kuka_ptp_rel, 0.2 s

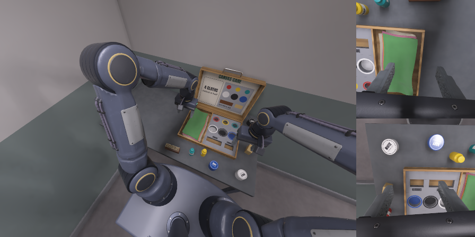R joints -9 15 13 116 -26 60 29, 365 -146 251, 0 -1 -100, -12 99 -1, 74. L joints -20 24 -12 105 -18 56 19, 436 178 233, 1 1 -100, 0 100 1, 69. Torso joints 570. Base. Head 26 54. Camera 38 28 774, 52 26 -81, 44 -90 0

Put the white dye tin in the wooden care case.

SET_base({forward -1.9, left -11.5, turn_left 0.12})
